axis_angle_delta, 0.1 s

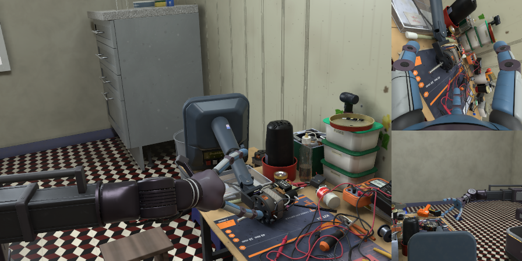R 118 773 133, -39 86 -32, 74 50 44, 142, tips 0 -82 147, 71 41 147, -71 41 147. Camera 827 414 556, -88 34 -33, 38 92 -7

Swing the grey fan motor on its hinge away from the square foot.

done
